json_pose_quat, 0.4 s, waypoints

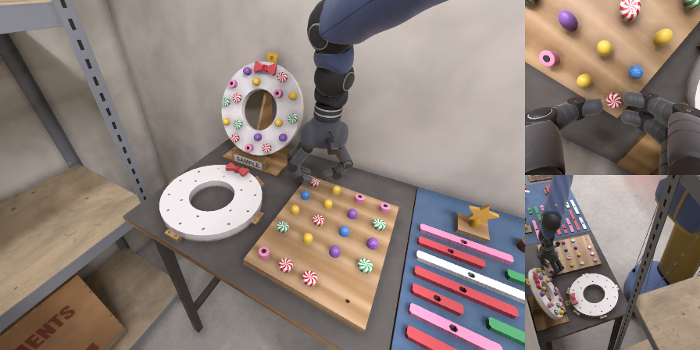R 890 -41 842, 1 1 -100, -43 90 0, 28, tips 0 -26 159, 15 24 160, -15 24 160. Base. Camera 366 -137 1263, 70 34 -62, 43 -90 -1
{"arm": {"position": [0.890, -0.041, 0.842], "rotation": [0.004, -0.220, 0.976, 0.002], "gripper": 0.028, "thumb": [0.000, -0.026, 0.159], "index": [0.015, 0.024, 0.160], "middle": [-0.015, 0.024, 0.160]}, "base": [0.000, 0.000, 0.000]}

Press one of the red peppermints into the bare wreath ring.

{"arm": {"position": [0.890, -0.041, 0.826], "rotation": [0.005, -0.215, 0.977, 0.001], "index": [0.015, 0.024, 0.161], "middle": [-0.015, 0.025, 0.161]}, "base": [0.000, 0.001, 0.000]}
